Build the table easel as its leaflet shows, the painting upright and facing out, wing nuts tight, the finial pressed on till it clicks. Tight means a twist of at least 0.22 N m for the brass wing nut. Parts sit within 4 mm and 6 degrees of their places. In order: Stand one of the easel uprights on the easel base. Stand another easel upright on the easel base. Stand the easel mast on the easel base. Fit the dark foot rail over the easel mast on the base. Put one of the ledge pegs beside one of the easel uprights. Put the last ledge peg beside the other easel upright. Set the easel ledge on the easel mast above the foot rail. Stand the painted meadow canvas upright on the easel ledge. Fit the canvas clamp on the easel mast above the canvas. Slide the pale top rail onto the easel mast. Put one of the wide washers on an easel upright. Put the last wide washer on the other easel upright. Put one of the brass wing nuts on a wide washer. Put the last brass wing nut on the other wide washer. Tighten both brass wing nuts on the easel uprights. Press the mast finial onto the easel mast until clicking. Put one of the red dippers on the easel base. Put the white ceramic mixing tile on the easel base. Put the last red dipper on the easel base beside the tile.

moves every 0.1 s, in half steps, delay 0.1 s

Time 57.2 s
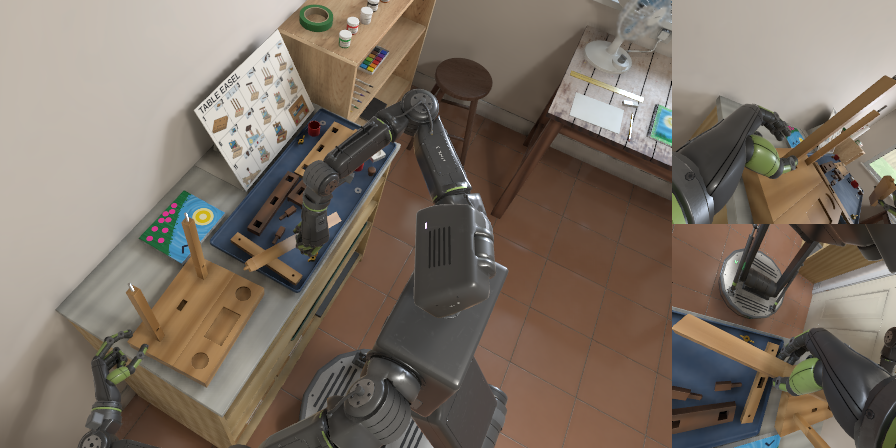C557 R498778415446581524541550424024t513529626i522568626m502569624r490540566l478539560e565714469 L409787345555509583582511444032t515477625i524430626m506429626r490460566l479461560e475776278

R453464434494514533500e465476478
R449462436494514533500
R448462440492512533500
R446464445490512534500
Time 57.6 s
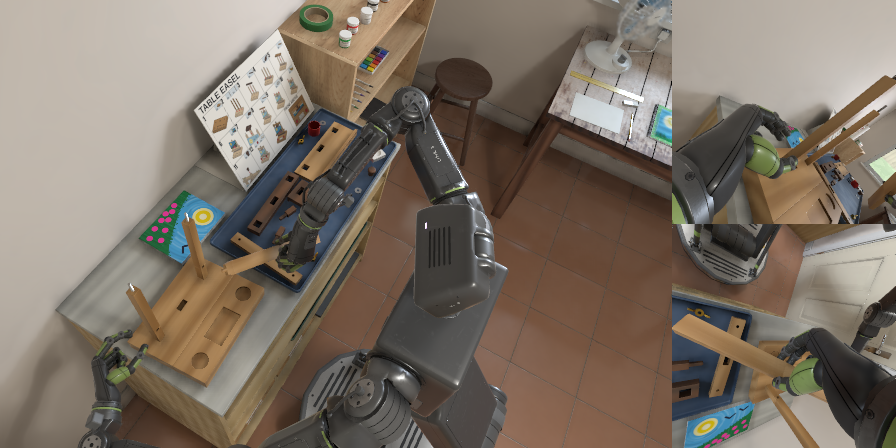C557 R486770400431567527520554418024t513529626i522568626m502569624r490540566l478539560e556709464 L409787345555509583582511444032t515477625i524430626m506429626r490460566l479461560e475776278

R443466449490514534500
R439468450488514534500
R437470454488512534500
R436474460488512532500
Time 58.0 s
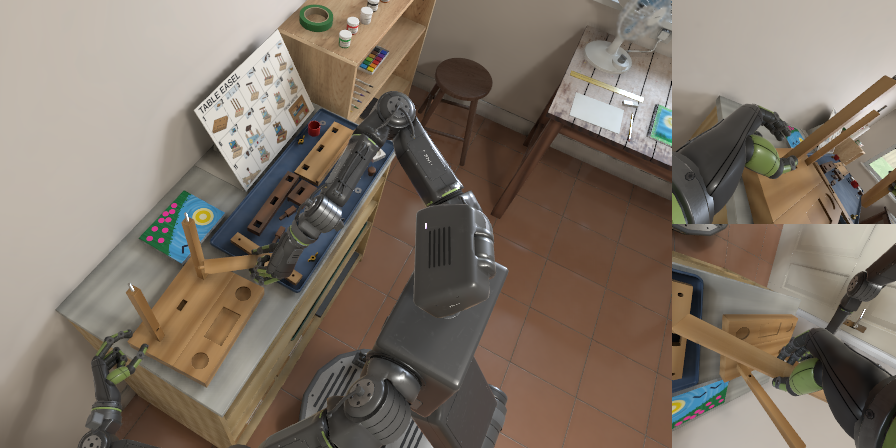C557 R471763388419550529498549413024t513529626i522568626m502569624r490540566l478539560e547710458 L409787345555509583582511444032t515477625i524430626m506429626r490460566l479461560e475776278

R435476464486514530500
R436480470484514530500e457542477
R434482474484516530500e456552475
R433486481484516530500e458560475
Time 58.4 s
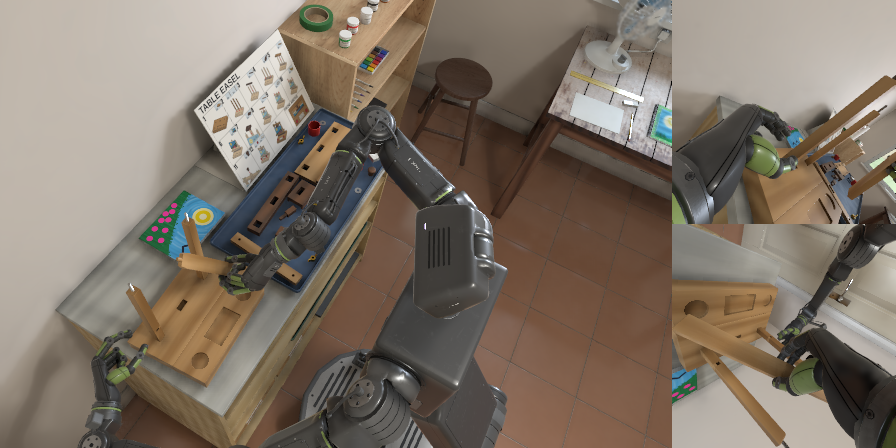C557 R456758381413535533479535409024t513529626i522568626m502569624r490540566l478539560e537718452 L409787345555509583582511444032t515477625i524430626m506429626r490460566l479461560e475776278

R431490485482516529500
R432494491480516529500
R435498496481518527500
R436502500481518525500
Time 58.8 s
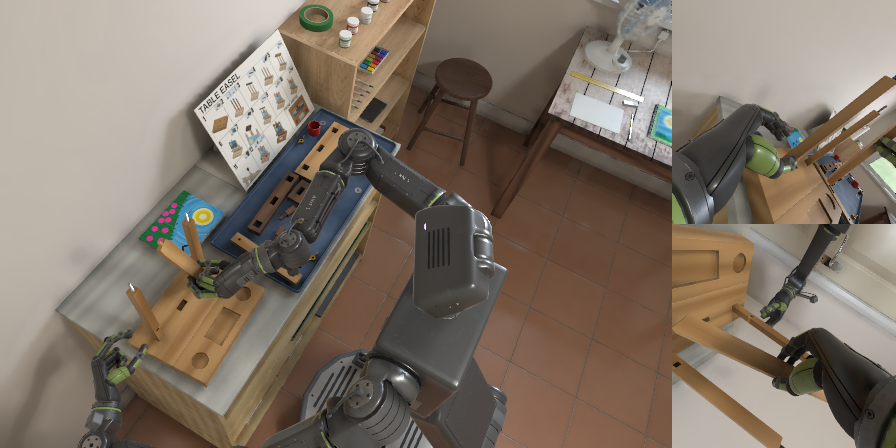C557 R441756378411523540463515408024t513529626i522568626m502569624r490540566l478539560e529733446 L409787345555509583582511444032t515477625i524430626m506429626r490460566l479461560e475776278

R440508504481518525500
R446516507483518520500
R465526509490512513500
R487532506495506507500e498536486
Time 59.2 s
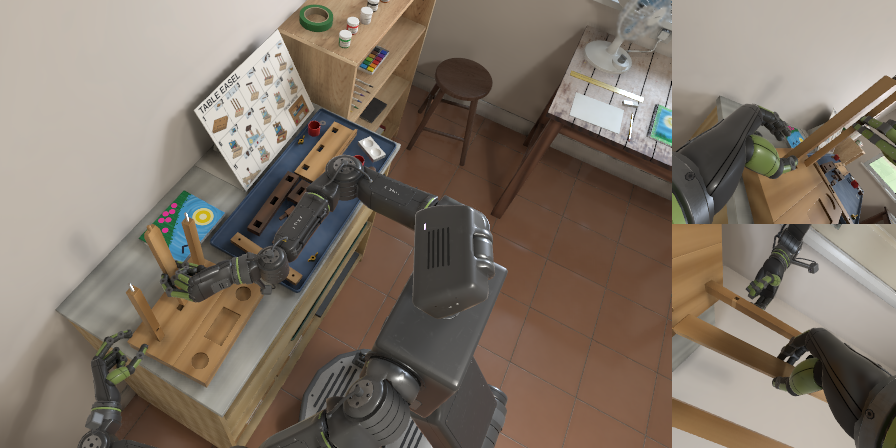C557 R429759378413516547452498412024t513529626i522568625m502569624r490540566l478539560e526747439 L409787345555509583582511444032t515477625i524430626m506429626r490460566l479461560e475776278

R499528504e501522494
R503520504e501516496
R502512502e499510496
R502502502e500504498
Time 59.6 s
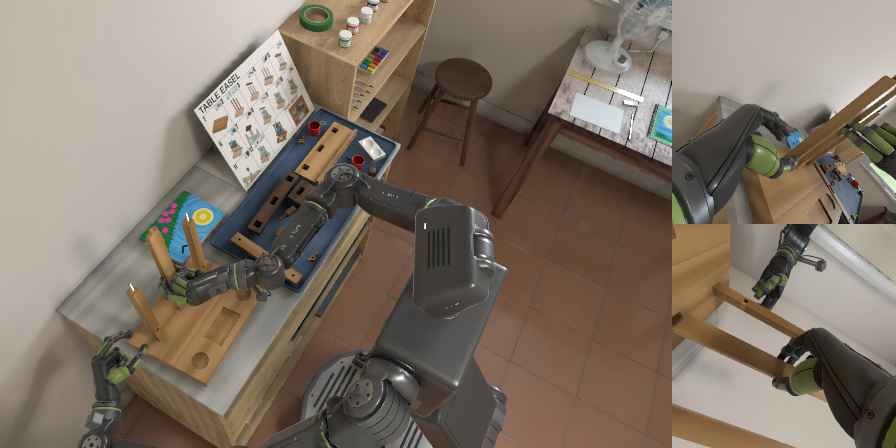C557 R429764379414516548451497413024t513529626i522568625m502569624r490540566l478539560e526751439 L409787345555509583582511444032t515477625i524430626m506429626r490460566l479461560e475776278

Re497500496
hold
hold
hold
hold
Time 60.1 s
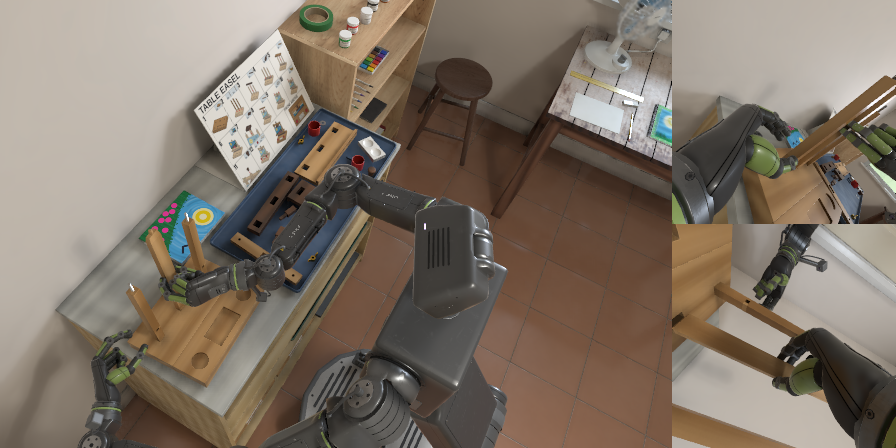C557 R429764379414516548451497413024t513529626i522568625m502569624r490540566l478539560e526751439 L409787345555509583582511444032t515477625i524430626m506429626r490460566l479461560e475776278

hold
hold
R504496501
hold
hold
R502496502
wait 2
R503504504500502502500
R503510504500504502500
R502516502
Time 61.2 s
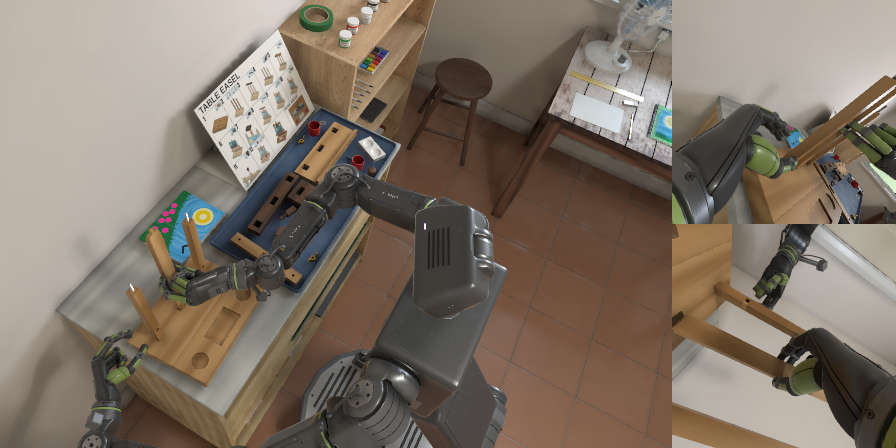C557 R429765379414515549450497414024t513529626i522568625m502569624r490540566l478539560e526752438 L409787345555509583582511444032t515477625i524430626m506429626r490460566l479461560e475776278

R502514502500502500500
R504508501
hold
hold
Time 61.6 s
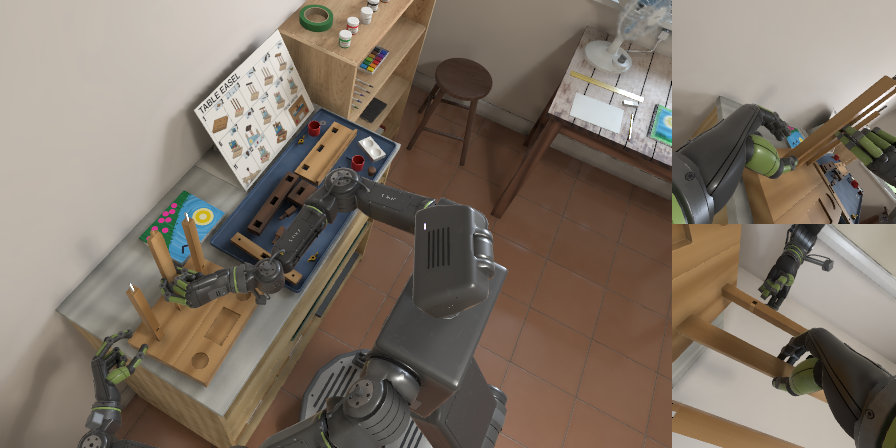C557 R429768379415515550449497414024t513529626i522568625m502569624r490540566l478539560e526754438 L409787345555509583582511444032t515477625i524430626m506429626r490460566l479461560e475776278

hold
R502506500
R502516500
R504520501
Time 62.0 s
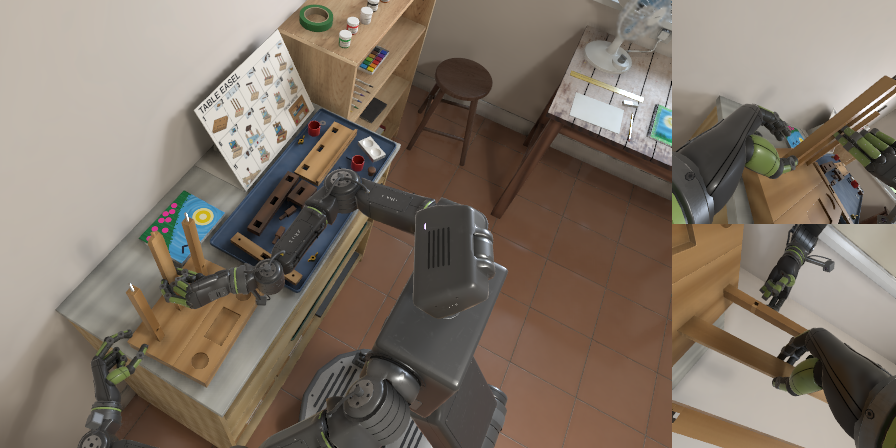C557 R429770379415515550449497414024t513529626i522568625m502569624r490540566l478539560e527756437 L409787345555509583582511444032t515477625i524430626m506429626r490460566l479461560e475776278

R504520501
R502520502
R502518500
R504512499
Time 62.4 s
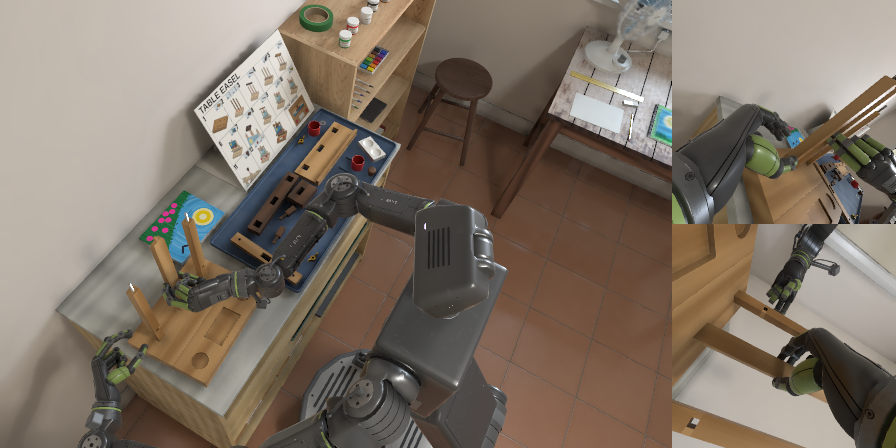C557 R429775379415515550449497414024t513529626i522568625m502569624r490540566l478539560e527759437 L409787345555509583582511444032t515477625i524430626m506429626r490460566l479461560e475776278

R504510499
R502502502
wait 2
Rt500513497i500494499m501494498
R504496499t499500500i500499500m500499500
R512494496t500498500i500502500m500502500e498492502
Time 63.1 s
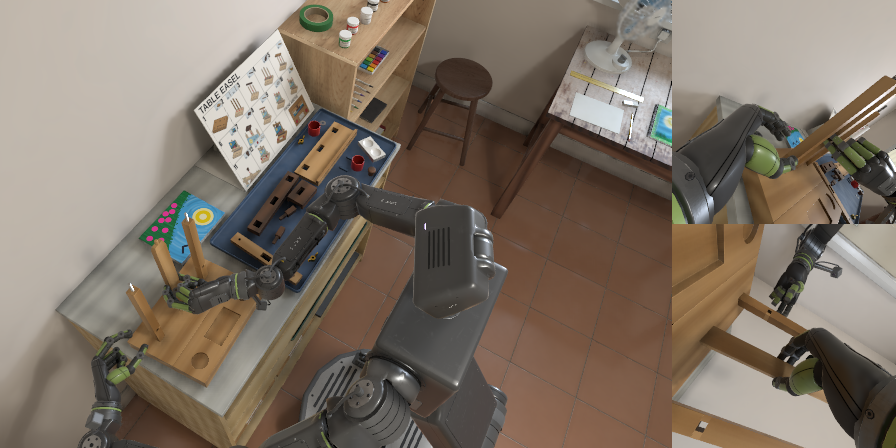C557 R429776379415515550449497414025t513528626i522568626m502569624r490540566l478539560e528760437 L409787345555509583582511444032t515477625i524430626m506429626r490460566l479461560e475776278

R523492489t500496500i500504500m499504500
R534490481t501487498i500511499m500511500
R542492478i501510500m502512501
R538492483t502494498i501503500m504506501
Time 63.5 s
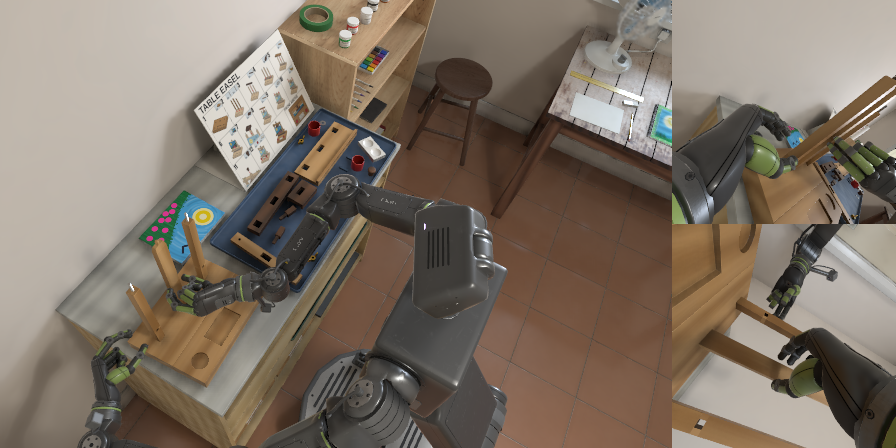C557 R434775376415515550449497414042t513519626i522576625m502577624r490540566l478539560e528760437 L409787345555509583582511444032t515477625i524430626m506429626r490460566l479461560e475776278

R527494488t501500499i501497500m503498501
R513496494t501502500m502494500
R506496497t500502500
hold
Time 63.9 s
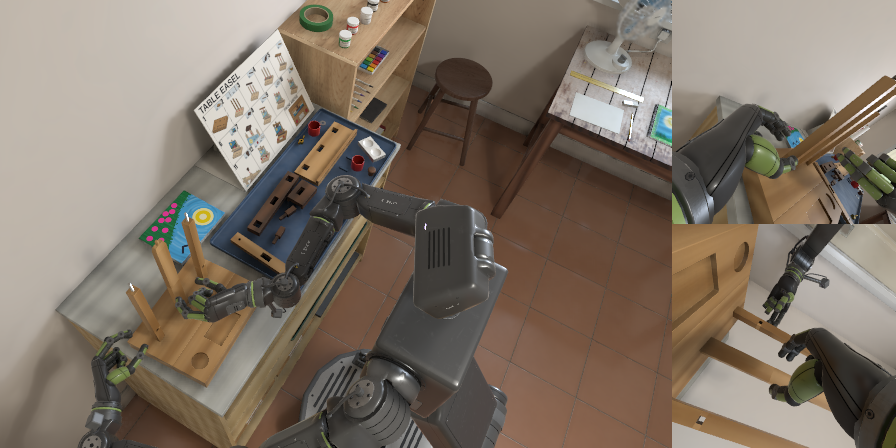C557 R438774374415515550449497414044t515517625i523575625m505577625r490540566l478539560e528760437 L409787345555509583582511444032t515477625i524430626m506429626r490460566l479461560e475776278

Rt500501500
hold
hold
hold
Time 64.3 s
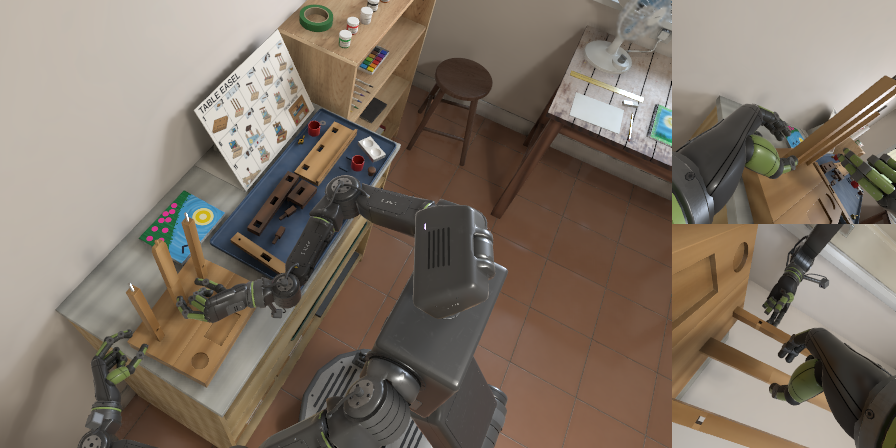C557 R438774374415515550449497414042t515518625i523575625m506575625r490540566l478539560e528760437 L409787345555509583582511444032t515477625i524430626m506429626r490460566l479461560e475776278

hold
Li500499500
Lt500504500i500494501m500505497
Lt499515501i497482502m499518485
Lt500527500i496472500m499524468
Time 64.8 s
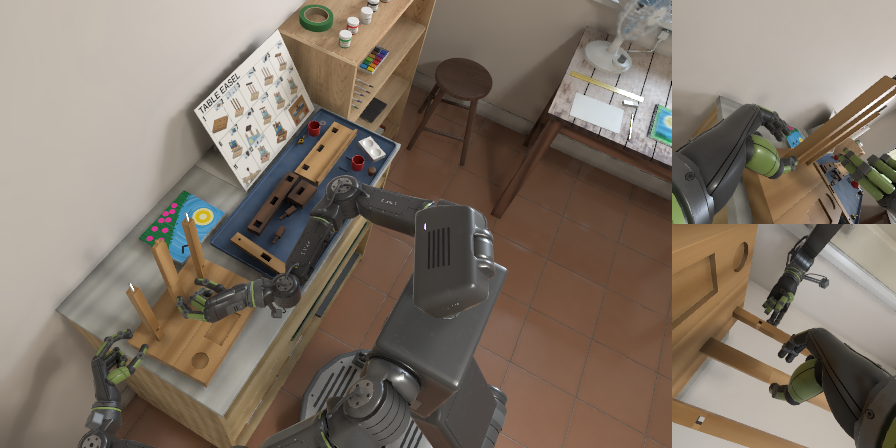C557 R438774374415515550449497414042t515518625i523575625m506575625r490540566l478539560e528760437 L409787345555509583582511444038t515482625i523422627m506438620r490460566l479461560e475776278

Lt500529498i495473497m500519460
Lt500520497i494483496m501508468
Lt500510498m501503486
Lm500501494
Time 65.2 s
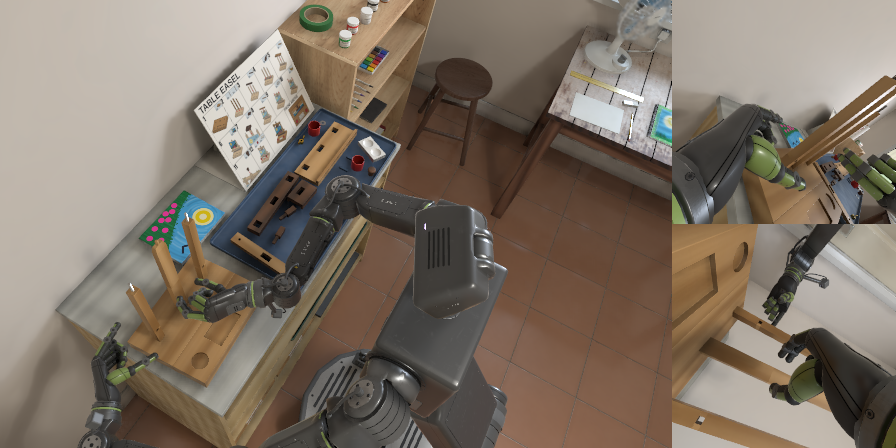C557 R438774374415515550449497414042t515518625i523575625m506575625r490540566l478539560e528760437 L409787345555509583582511444071t515511623i516394624m506457578r490460566l479461560e475776278

Lm500500496
hold
hold
Rt500497500i499505501m500494498
Rt500487501i497516502m499482487
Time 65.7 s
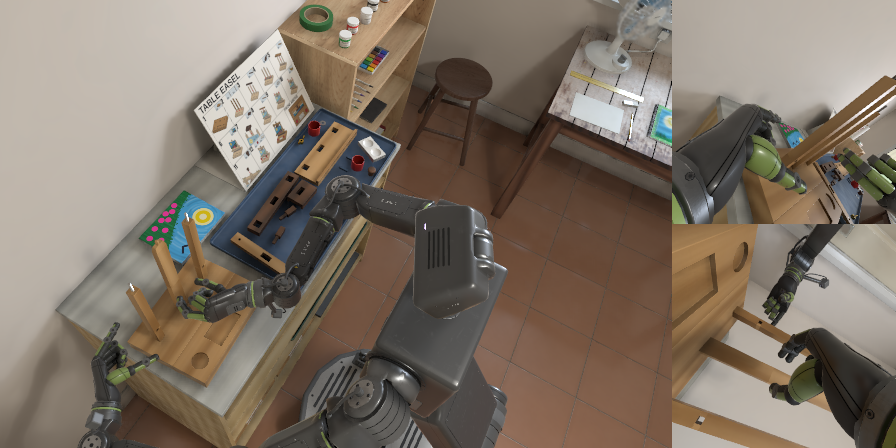C557 R438774374415515550449497414042t515518625i523575625m506575625r490540566l478539560e528760437 L409787345555509583582511444072t515512623i515394624m506457574r490460566l479461560e475776278

Rt500477500i495523500m500471468
Rt500475498i494523497m501476460
Rt501483497i495514496m501489467
Rm501497485
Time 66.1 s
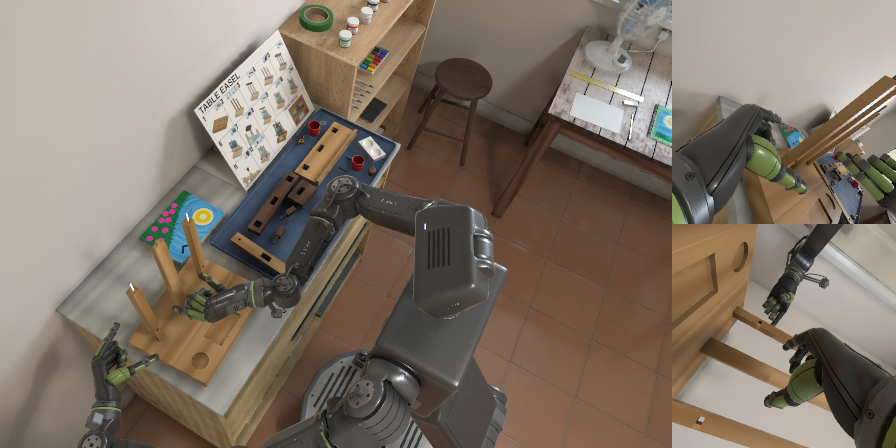C557 R438774374415515550449497414065t515493624i517602625m506544587r490540566l478539560e528760437 L409787345555509583582511444072t515512623i515394624m506457574r490460566l479461560e475776278

Ri499502499m500499494
Rm500500496
hold
hold
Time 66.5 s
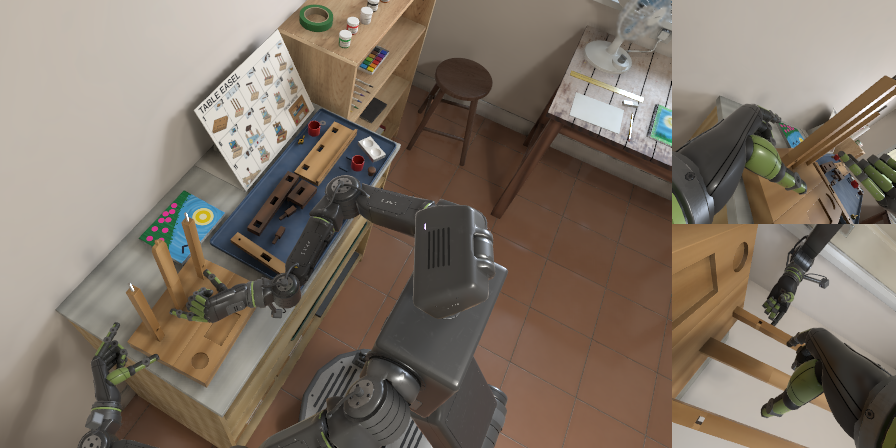C557 R438774374415515550449497414071t515488623i516606623m506543575r490540566l478539560e528760437 L409787345555509583582511444072t515512623i515394624m506457574r490460566l479461560e475776278

hold
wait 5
R515496520490504497500t499518502i499481502 L515502478496502501500t500489501i500512502
R528494541481508494500e522502531 L526506452492506501500
R536494556475510491500t500515501i500485501e532502542 L543506442490510501500t500486501i500513501
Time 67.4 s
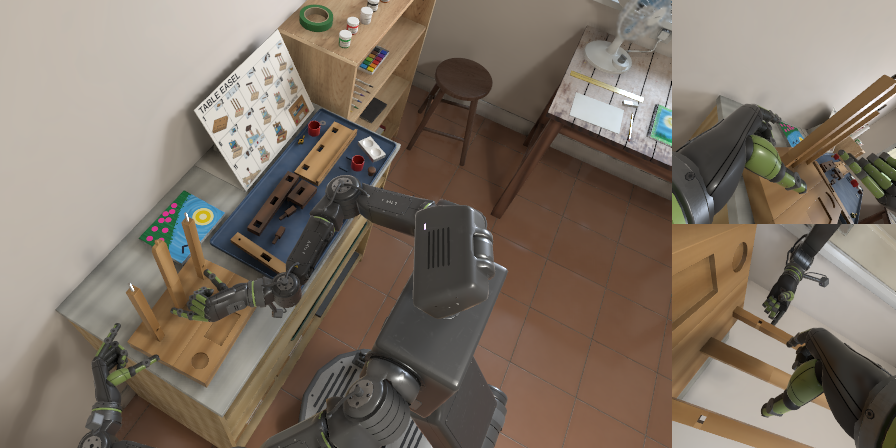C557 R440774377416519551447493416056t515498624i515594625m506544574r490540566l478539560e531761441 L411788342556510582582509443062t515506624i515402625m506457574r490460566l479461560e477776274

R539492565471512492500t500511500i500488500e541506547 L558504448486512502500t500488500i500511500
R542494571470514490500t500503500i500498500e544508545 L571500471478514503500t500487500i500511500
R542496571468514488500t501513499i501488499m500500499r500500499l501500499e548506546 L581494499474516505500t500488500i500511500
R538498572466516488500t500504500i500496500m500500501r500499500l501500500e550504544 L585488531473514506500t500495500i500504500e521466443
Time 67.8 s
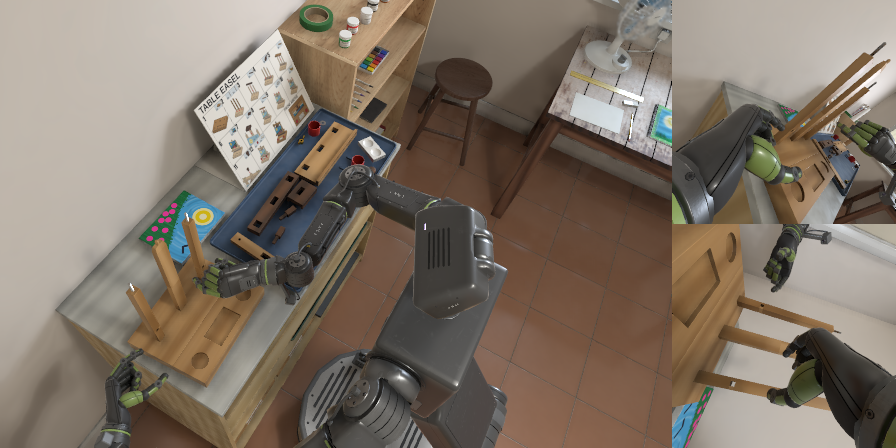C557 R448774391423537552438480424038t515510625i515582625m506544574r490540566l478539560e541762452 L424789333563522574576502435039t515490624i515416626m506457574r490460566l479461560e484772258

R536500574468516490500t500503500i500497500m500500501r500499500e552502542 L580484556474512505500t501481498i501518498m500500498r500500498l500500498e509464462
R536500574468514490500t500507499i500491499m501500500r500500499e554498539 L572482571476512505500t500498500i500503500m500500501r499500500l501500500
R534502572468514488500t501522496i502477495m500500497r500500497l500500498 L565480578478510505500t500494499i500507499m500500501
R531502570468514488500t500499500i500502500m499500500r500501500l500499500 L559480583479506507500t499506500i499494500r500500501l500500501
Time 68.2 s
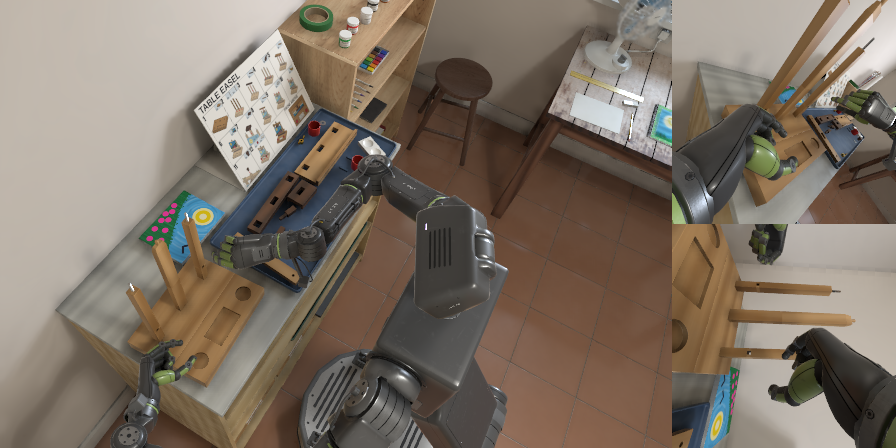C557 R457775407433556548428468438023t515519624i515571625m507543574r490540566l479539559e553762461 L440787346569537562569491428022t515479624i516427625m506457574r490460565l479461559e484766254

R531502570468516490500m500500501r500500501l500500501 L556482585481506509500t500504500
R530506573468516490500l500500501 L554484590483506508500
R528508573468514488500t500496500 L552484592483504508500
R528508573468514488500t500499500e558480527 L548486592483502508500
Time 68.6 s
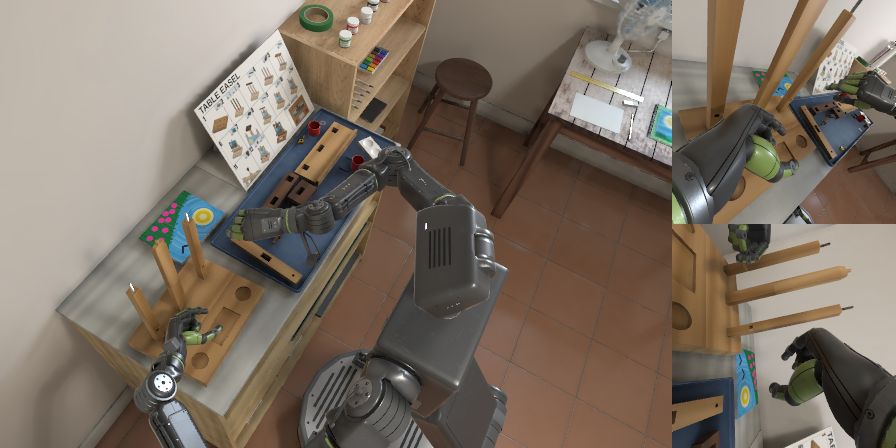C557 R463777423444573540419462456028t515516624i515576625m506543574r490540566l479539560e566761468 L452784365569550552566484427028t515483624i515423625m506457574r490460566l478461560e477765262

R528508573468516490500e555478523 L545488593483502508500
R526510573466516490500 L545490595485502508500
R526514571466514488500 L543494595485500510500
R525512569468514490500 L539496596485498512500
